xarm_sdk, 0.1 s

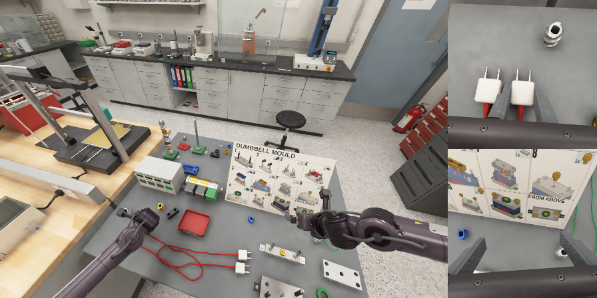R 385 -329 151, 54 -7 -84, -13 -99 0, 110. L 460 331 16, 24 49 -83, 90 -44 0, 32. Base. Camera 135 -10 756, 73 -7 -68, -10 -100 0
right.set_servo_cartesian([384.7, -329.1, 150.8, -180.0, -33.0, -7.7])
right.set_gripper_position(850)
left.set_servo_cartesian([460.1, 330.6, 15.5, 180.0, -33.5, 63.8])
left.set_gripper_position(244)
base.move(0.0, 0.0, 0.0)

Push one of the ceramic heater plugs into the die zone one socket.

right.set_servo_cartesian([384.9, -328.7, 150.9, -180.1, -33.0, -7.7])
left.set_servo_cartesian([459.5, 330.6, 16.7, 180.0, -33.1, 63.2])
left.set_gripper_position(0)
